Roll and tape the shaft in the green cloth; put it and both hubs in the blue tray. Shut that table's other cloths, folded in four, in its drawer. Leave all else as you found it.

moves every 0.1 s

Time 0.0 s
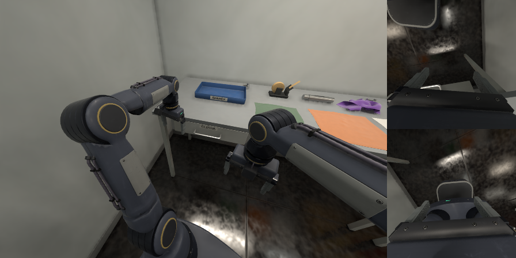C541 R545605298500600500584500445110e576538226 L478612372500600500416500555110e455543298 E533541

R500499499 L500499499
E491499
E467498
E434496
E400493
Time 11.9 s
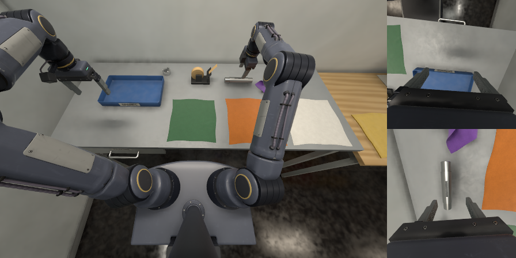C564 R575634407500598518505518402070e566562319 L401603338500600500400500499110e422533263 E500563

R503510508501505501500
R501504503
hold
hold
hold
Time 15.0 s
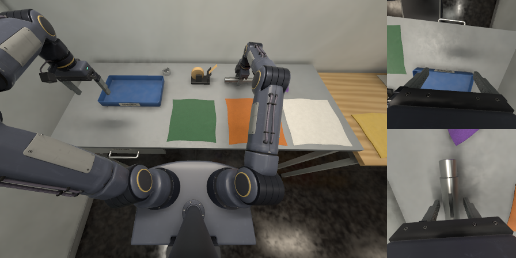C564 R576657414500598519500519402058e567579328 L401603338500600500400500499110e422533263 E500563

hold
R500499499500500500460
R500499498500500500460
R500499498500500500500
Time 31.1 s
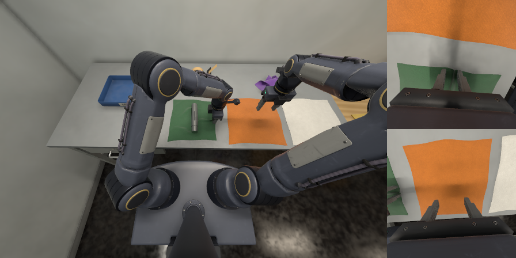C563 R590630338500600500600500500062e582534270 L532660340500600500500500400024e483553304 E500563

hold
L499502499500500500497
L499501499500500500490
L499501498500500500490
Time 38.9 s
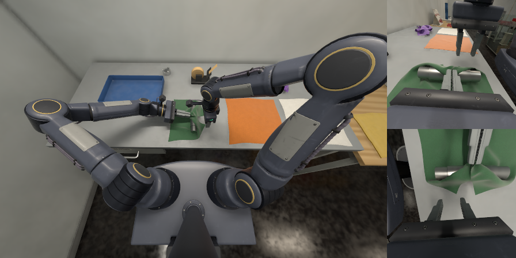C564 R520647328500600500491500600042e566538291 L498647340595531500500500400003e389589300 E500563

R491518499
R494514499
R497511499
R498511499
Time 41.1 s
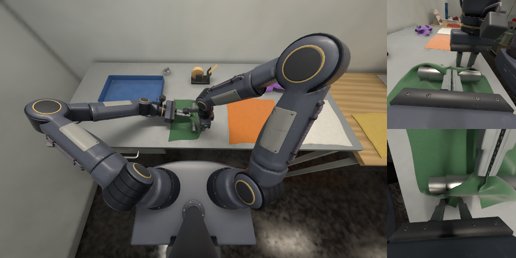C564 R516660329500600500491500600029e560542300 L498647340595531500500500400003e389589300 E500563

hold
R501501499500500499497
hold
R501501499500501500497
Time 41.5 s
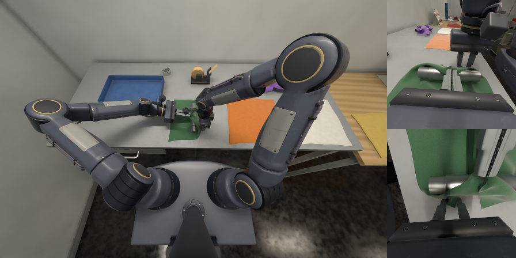C564 R516660329500600500491500600024e559542300 L498647340595531500500500400003e389589300 E500563

hold
R501501499500500500497
hold
R501501499500500500497
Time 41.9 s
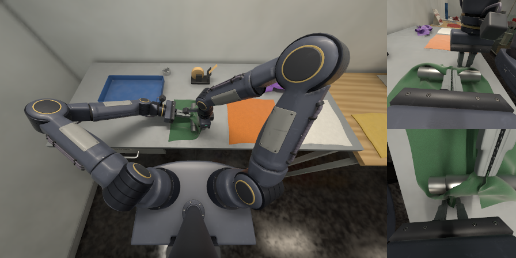C564 R516660329500600500491500600018e560542300 L498647340595531500500500400003e389589300 E500563

hold
R501501499500500500497
hold
R501501499500500500497
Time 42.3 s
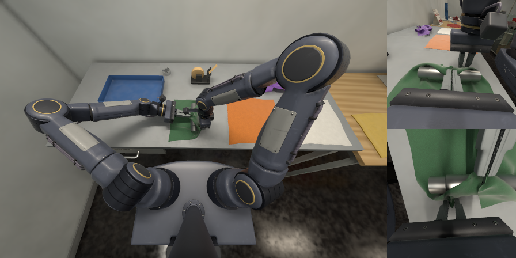C564 R516660329500600500491500600012e560542300 L498647340595531500500500400003e389589300 E500563

hold
R501501499500500499497
hold
R501501499500500500497
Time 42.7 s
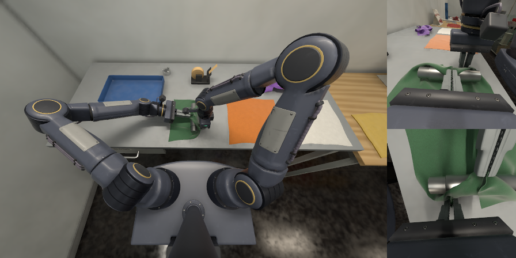C564 R516660329500600500491500600004e559542300 L498647340595531500500500400003e389589300 E500563

hold
R501501498500500500497
hold
hold
hold
hold
R501501499500500500508
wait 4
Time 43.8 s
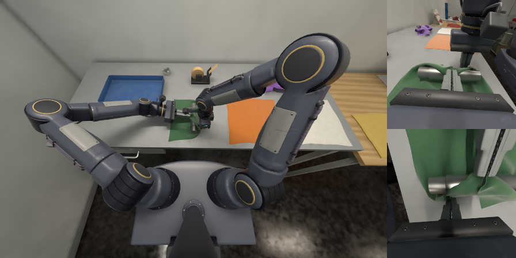C564 R516660329500600501491499600002e559542300 L498647340595531500500500400003e389589300 E500563

hold
hold
hold
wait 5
R501501499499500500490
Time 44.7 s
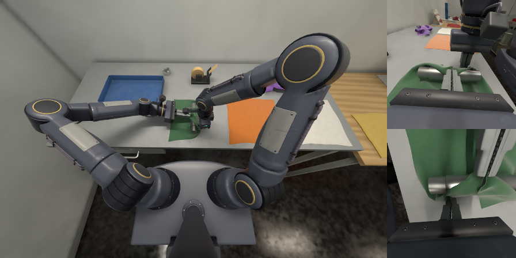C564 R516660329500600500491500600002e560542300 L498647340595531500500500400003e389589300 E500563

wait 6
L500499499500500500527
hold
hold
hold
hold
hold
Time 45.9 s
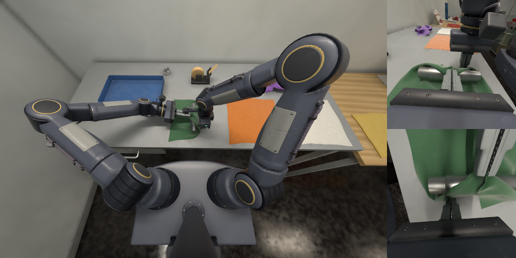C564 R516660329500600500491500600002e560542300 L498647340595531500500500400003e389589300 E500563

hold
hold
hold
hold
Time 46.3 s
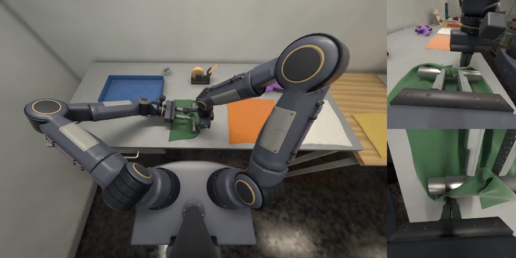C564 R516660329500600500491500600002e560542300 L498647340595531500500500400030e389589300 E500563

hold
hold
hold
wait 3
L500498499500500502512
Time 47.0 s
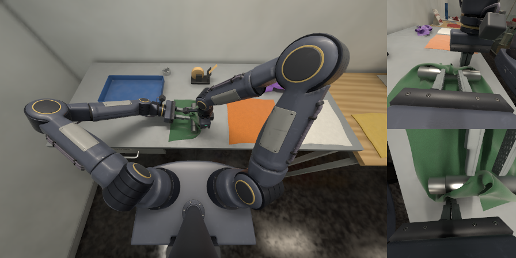C564 R516660329500600500491500600002e560542300 L498647340595531500500500400030e389589300 E500563

R501501498 L500495499500500504500
R502500497 L499491499500500507500
R502499496 L499487500500500510500
R501497496 L501485502500500514500
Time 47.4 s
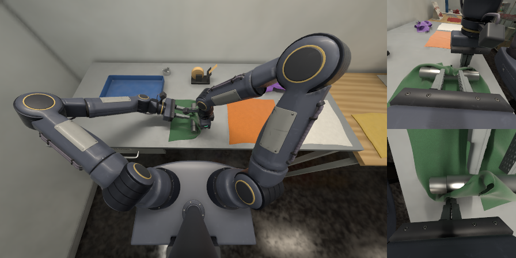C564 R516659328500600500491500600002e560542299 L498644340592540500500500400040e392578299 E500563

R501496495 L503484506500500516500
R501495494 L504487508500500518500
R501495493 L505492508500500518500
R500495492 L506494508500500518500
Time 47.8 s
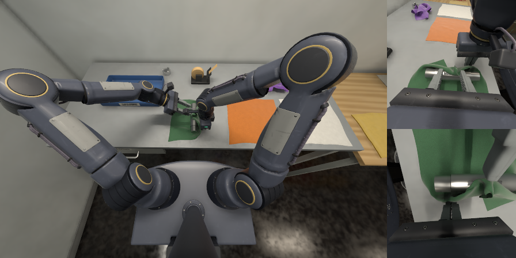C564 R516658326500600500491500600002e560541298 L499639343579561500500500400042e406559298 E500563

R500495491 L506495509501500518500
R501495489501501500500 L507495510501500518500
R501496487500502500500 L508495511500500518500
R501497487500503500500 L509496509500500518500
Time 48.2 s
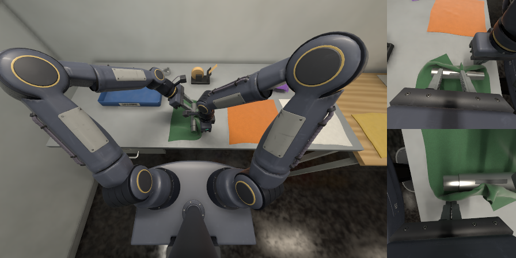C564 R517656322500600500493500600002e561539294 L502637348561579500500500400042e423548298 E500563

R501498487500503500500 L509498508500500518500
R501499488500503500500 L510499506500500518500
R501499489 L512501505500500518500
R500499490500502500500 L514504503501500518500
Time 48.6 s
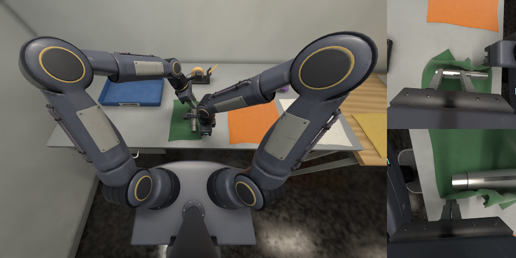C564 R517656317500600500496500600002e561537292 L506637351539592499500499400042e438544300 E500563

R500499491500502500500 L516505501501500518500e538500509
R500499492 L517507499500500518500
R500499493500501500500 L517509498500500517500
R500500494500501500500 L515509497501500515500
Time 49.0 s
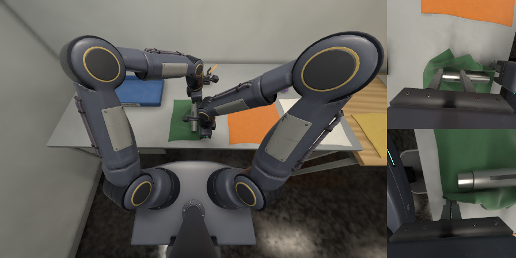C564 R517656314500600500499500600002e561536290 L513641351514599499500499400042e455545303 E500563

R500500495500501500500 L512506497501500513500
R500499497500501500500 L508504498500500509500
R500499498 L505502498500500505500
hold
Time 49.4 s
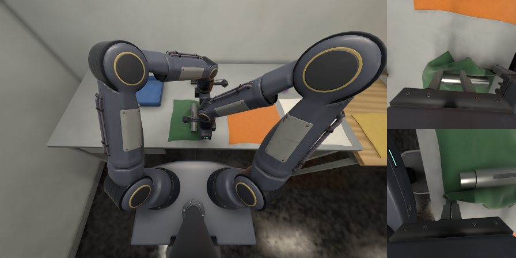C564 R517656313500600500500500600002e561536290 L516643351500600500500500400042e465547304 E500563

hold
L500500499
hold
hold
hold
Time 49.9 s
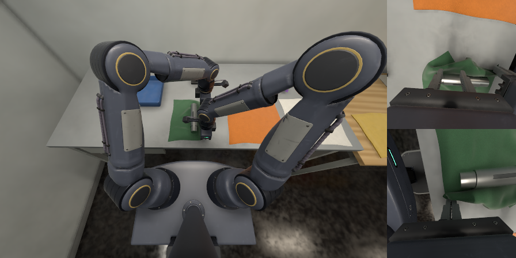C564 R517656313500600500500500600002e561536290 L516643351500600500500500400042e465547304 E500563

L502502500500501501493
L505506502500502501500
L509511504500504500500
L511516506500505499500
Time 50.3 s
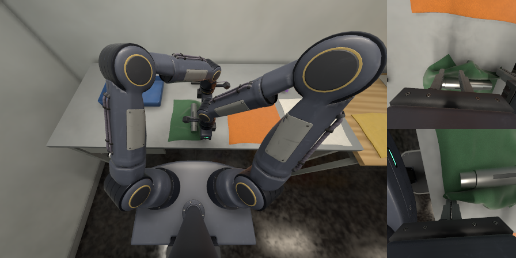C564 R517656313500600500500500600002e561536290 L519646352500600500496500400035e467549306 E500563

L511518506500505500500
L510518505500505500500
L508514504501504500500
L505512502
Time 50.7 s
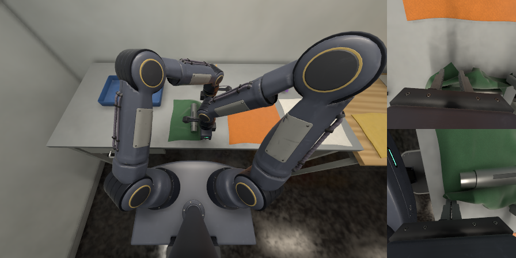C564 R517656313500600500500500600002e561536290 L523653355499600500490500401035e472554310 E500563

L503509501
L501510500
L500510500
L499510499
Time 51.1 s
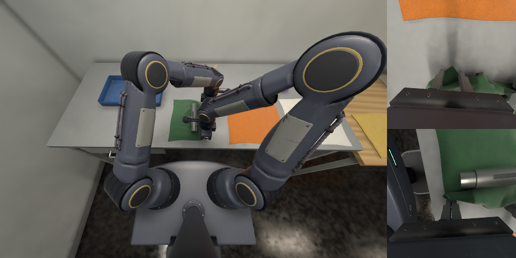C564 R517656313500600500500500600002e561536290 L524658355499600500490500401035e474556312 E500563

L500508499
L500507499
hold
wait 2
L499502499500500500497
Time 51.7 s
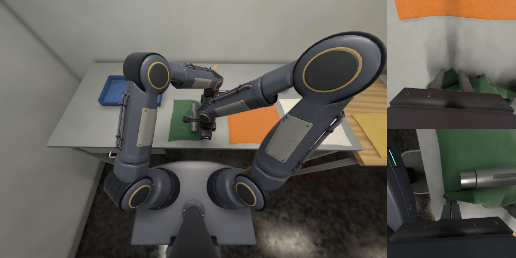C563 R517656313500600500500500600002e561536290 L524660355499600500490500401035e474558313 E500563

hold
hold
hold
hold
L499502499500500500497
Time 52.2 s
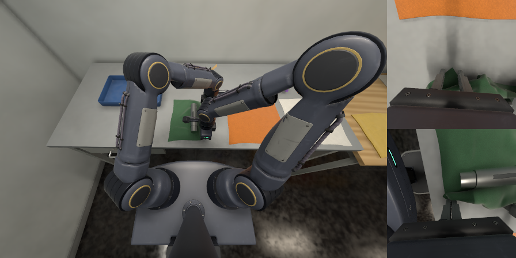C563 R517656313500600500500500600002e561536290 L524660355499600500490500401029e474558313 E500563

hold
L499502499500500500497
hold
L499502499500500500497
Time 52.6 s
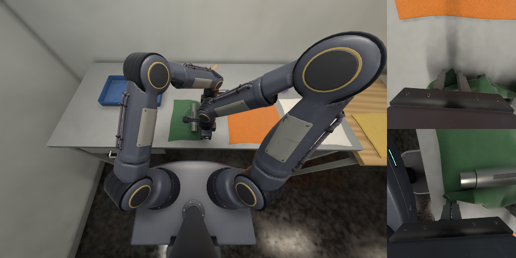C563 R517656313500600500500500600002e561536290 L524660355499600500490500401024e474558313 E500563

hold
L499502499500500500497
hold
L499502499500500500497
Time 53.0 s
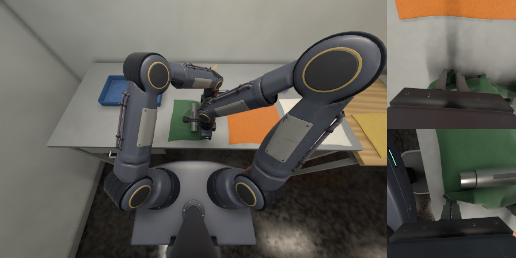C563 R517656313500600500500500600002e561536290 L524660355499600500490500401018e474558313 E500563

hold
L500502499500500500497
hold
L499502498500500499497
